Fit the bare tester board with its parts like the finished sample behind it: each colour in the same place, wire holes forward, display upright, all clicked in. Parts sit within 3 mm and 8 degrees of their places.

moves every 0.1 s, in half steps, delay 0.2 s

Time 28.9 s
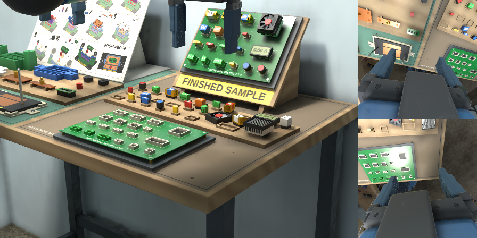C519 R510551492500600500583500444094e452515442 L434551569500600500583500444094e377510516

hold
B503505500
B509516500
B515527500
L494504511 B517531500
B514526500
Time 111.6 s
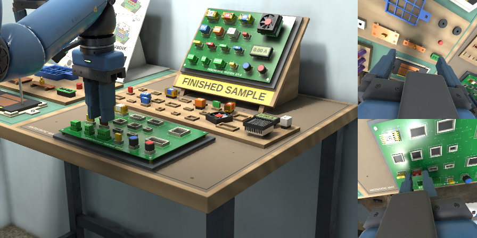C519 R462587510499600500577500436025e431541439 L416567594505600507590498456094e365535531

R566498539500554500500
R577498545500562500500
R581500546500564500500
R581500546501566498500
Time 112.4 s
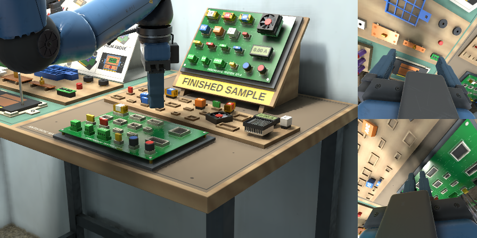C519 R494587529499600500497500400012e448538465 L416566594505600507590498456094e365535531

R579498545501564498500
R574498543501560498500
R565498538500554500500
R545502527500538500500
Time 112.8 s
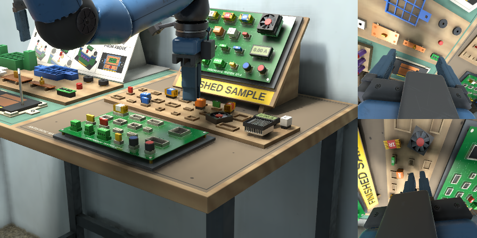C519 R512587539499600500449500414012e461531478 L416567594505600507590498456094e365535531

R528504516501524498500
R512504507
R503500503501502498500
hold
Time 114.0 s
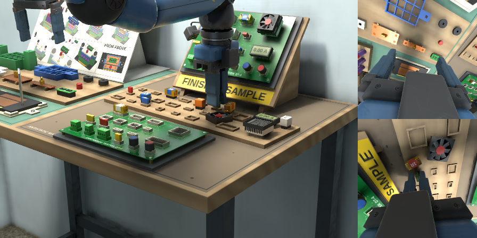C519 R519593543500600500433500426012e467526483 L416567594505600507590498456094e365535531

R500498500500500500488
hold
hold
hold
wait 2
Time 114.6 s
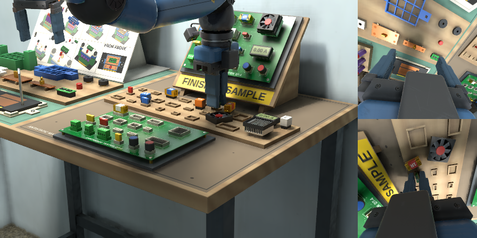C519 R519593543500600500433500426006e467526483 L416567594505600507590498456094e365535531

hold
hold
R500482500
R498464499
R485470490
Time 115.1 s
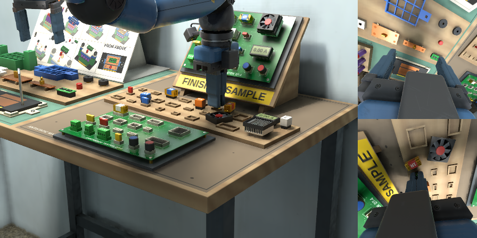C519 R519593543500600500433500426005e467526483 L416567594505600507590498456094e365535531

R469486477
R451494462500498500500
R434498448
R423500439499496502500
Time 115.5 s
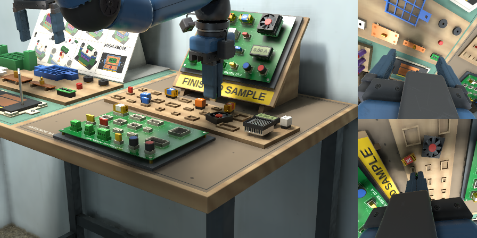C519 R513587539500600501433501426005e461531477 L416567594505600507590498456094e365535531

R419500435499496502500
R417502437
R417502434499498502500
R417502434499496502500
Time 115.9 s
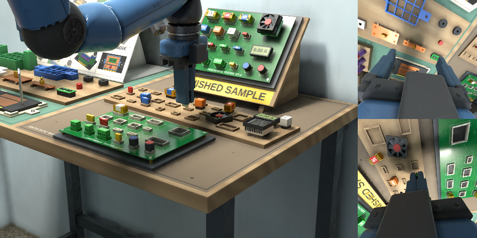C519 R495587525500600501435501424005e446539462 L416567594505600507590498456094e365535531

R419502438500496500500
R424500442
R433500447499498502500
R451504462
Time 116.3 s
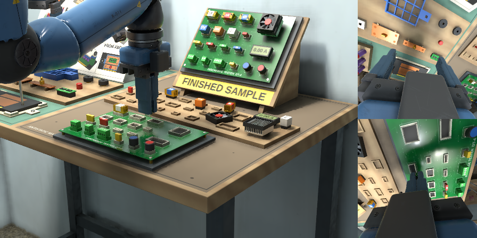C519 R477587511501600501436501423005e433541445 L416567594505600507590498456094e365535531

R471504476
R488502490
R497502497
hold
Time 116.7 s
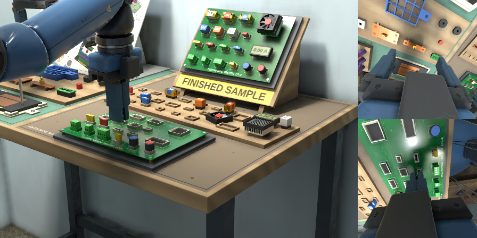C519 R470587505500600500437500422005e429541437 L416566594505600507590498456094e365535531

hold
R500506500500498500500
R500512500
R500518500
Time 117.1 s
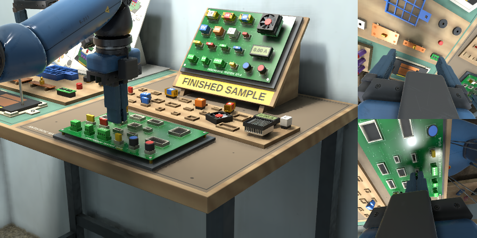C519 R470588505500600500437500422005e429541437 L416567594505600507590498456094e365535531

R500520500
R500512500
hold
hold
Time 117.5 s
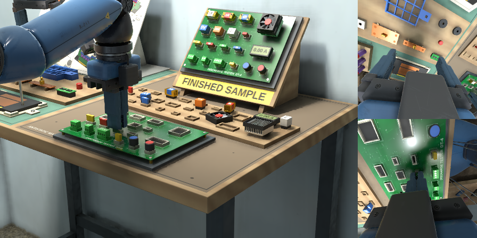C519 R470591505500600500438500422005e429541437 L416566594506600507590498456094e365535531

R500506500500500500500
hold
R500502500
R500498500
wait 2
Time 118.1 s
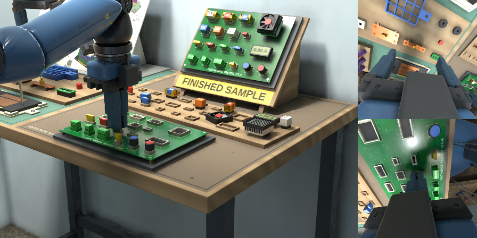C519 R470591505500600500438500422005e429541437 L416567594505600507590498456094e365535531

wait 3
R500498500500500500514
R500498500500500500508
hold
hold
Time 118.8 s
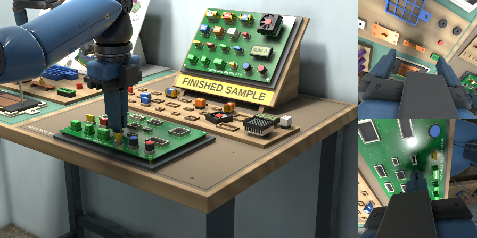C519 R470591505500600500438500422005e429541437 L416567594505600507590498456094e365535531

hold
hold
hold
hold
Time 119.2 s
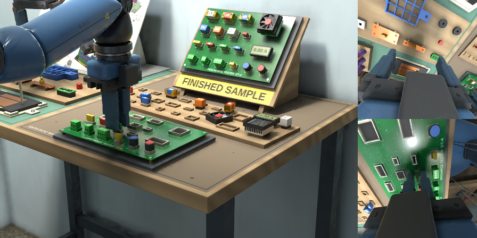C519 R470591505500600500438500422013e429541437 L416567594505600507590498456094e365535531

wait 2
R500484500
R502470501500500500519
R516478503
R535494505500502500500
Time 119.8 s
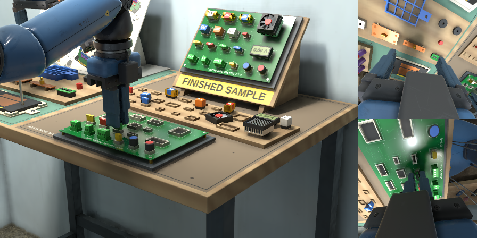C519 R470587505500600501438500422013e429541438 L416567594505600507590498456094e365535531

R561500511
R582500517500502500500
R596500520500504500500
R601500519
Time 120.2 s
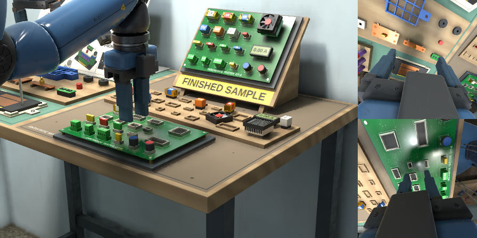C519 R485587508499600501436500423032e434541446 L416567594505600507590498456094e365535531

R601498519498504499500
R601498519
R603498520501504498500
R603498520501504498500
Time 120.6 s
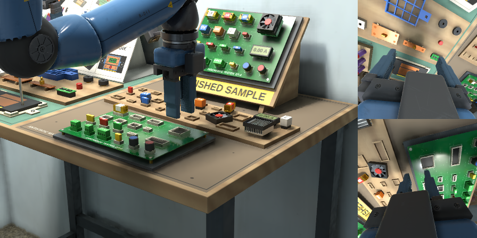C519 R508587512499600500434500425032e448539458 L416567594505600507590498456094e365535531

R601498519
R600498521498504499500
R594498518
R582498517501502498500
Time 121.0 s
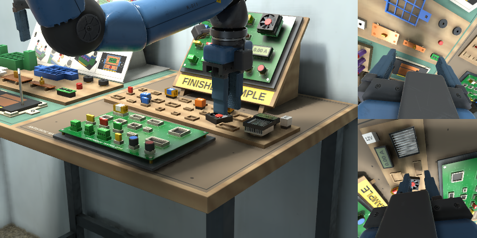C519 R528587516499600500432499427032e465533469 L416567594505600507590498456094e365535531

R559500513501502498500
R536502507
R516502503
hold
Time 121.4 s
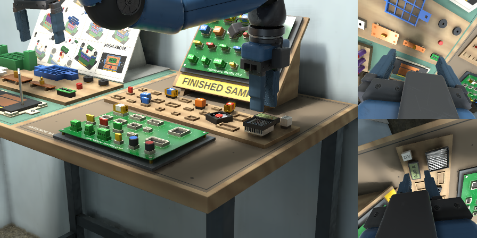C519 R542587519499600500431499428032e476525474 L416567594505600507590498456094e365535531

hold
hold
hold
R497516500500502500500
R496530499500504500500
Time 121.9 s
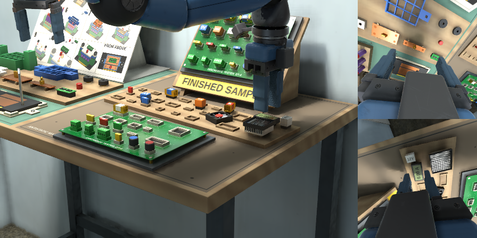C519 R543587519500600500431500427032e477525474 L416567594505600507590498456094e365535531

R498528499
R500518500
R500510500
hold
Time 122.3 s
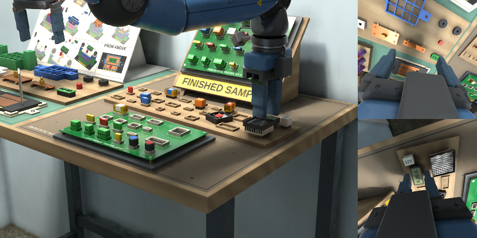C519 R542592519500600500430500429032e477525474 L416567594505600507590498456094e365535531

hold
R498498499500500500468
hold
hold
hold
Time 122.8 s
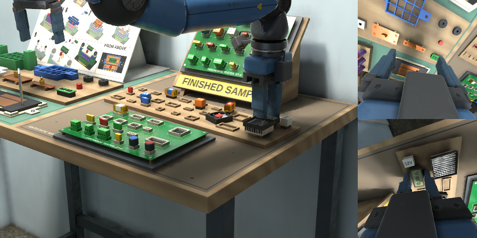C519 R542593519500600500430500429032e477525474 L416567594505600507590498456094e365535531

hold
hold
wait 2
R500480500
R498464499
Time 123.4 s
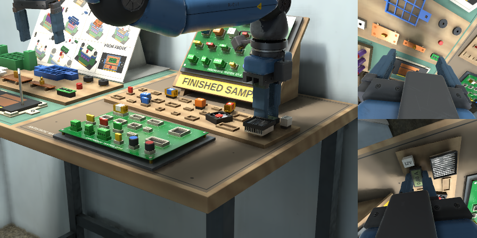C519 R542593519500600500430500429024e477525474 L416567594505600507590498456094e365535531

R485460493
R468466482500498500500
R446480471
R428494461500496500500
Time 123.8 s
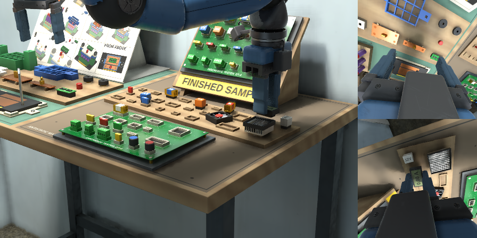C519 R539585517500600501430500428024e473528472 L416567594505600507590498456094e365535531

R416500454
R412500453499496502500
R410500451499494502500
R410502451
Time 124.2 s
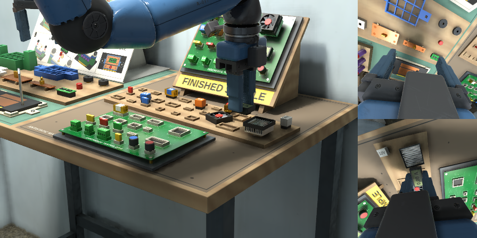C519 R524584509501600501432501427024e457537462 L416567594505600507590498456094e365535531

R409502450499496502500
R410502451499494502500
R418504455
R427508460502496501500
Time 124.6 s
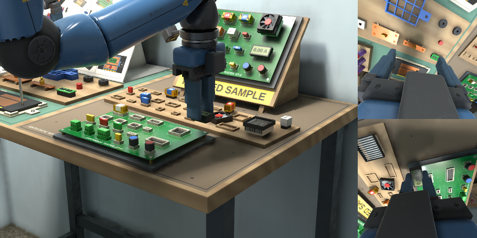C519 R501585497500600500435500424024e439541449 L416567594505600507590498456094e365535531

R448514472
R470518483
R486512491
hold
